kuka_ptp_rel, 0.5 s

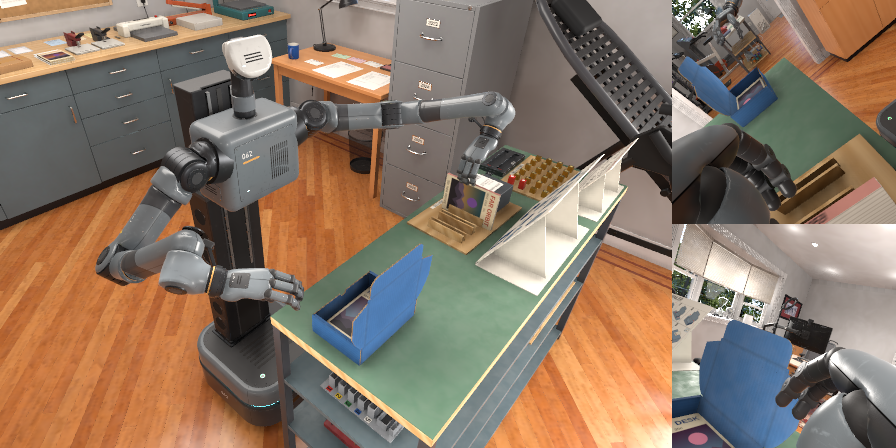R joints -6 51 26 126 96 -61 -5, 508 -293 1054, 25 57 -78, 79 35 50, 62, tips 17 7 123, 27 86 125, 6 86 124, -16 86 121. L joints 44 74 -15 66 112 -109 -83, 532 485 1024, 2 -3 -100, 0 100 -3, 28, tips 17 -24 124, 26 -70 124, 6 -69 124, -15 -69 121. Torso joints 621. Base. Camera 1074 -771 1786, -53 61 -59, 75 67 1

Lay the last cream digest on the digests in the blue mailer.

R: PTP_REL {A1 0.02, A2 -0.03, A3 -0.22, A4 -0.03, A5 -0.15, A6 0.11, A7 -0.05}
R: GRIP(58.8)
R: SET_thumb({thumb_x -0.1, thumb_y 4.1, thumb_z 0.0})
R: SET_index({index_x 0.2, index_y -1.5, index_z 0.1})
R: SET_middle({middle_x 0.0, middle_y -2.3, middle_z -0.7})
R: SET_ring({ring_x 0.0, ring_y -2.8, ring_z 0.0})
L: PTP_REL {A1 1.71, A2 -0.28, A3 -2.16, A4 -2.32, A5 -0.34, A6 -0.97, A7 -2.39}
L: GRIP(25.7)
L: SET_thumb({thumb_x 0.1, thumb_y -3.7, thumb_z -0.1})
L: SET_index({index_x 0.0, index_y 1.0, index_z 0.0})
L: SET_middle({middle_x 0.0, middle_y 3.2, middle_z -0.5})
L: SET_ring({ring_x 0.4, ring_y 3.1, ring_z -0.1})
SET_torso({t1 1.1})
